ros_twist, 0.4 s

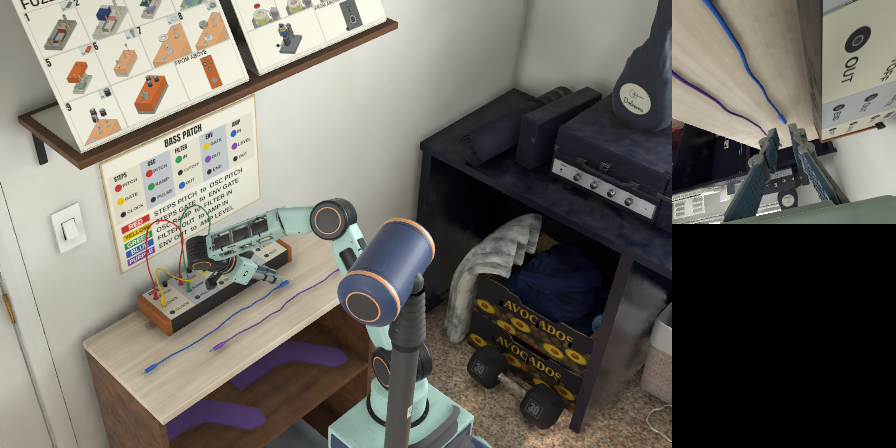R 525 -40 56, -7 -73 -68, 99 -10 1, 20. Base. Camera -744 1004 1532, 55 -56 -62, -70 -71 1

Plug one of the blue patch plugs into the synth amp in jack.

twist: {linear: {x: -0.007, y: -0.051, z: -0.031}, angular: {x: 0.02, y: 0.01, z: 0.18}}
gripper: {position: 0.017}
cmd_vel: {linear: {x: 0.000, y: 0.000}, angular: {z: 0.000}}
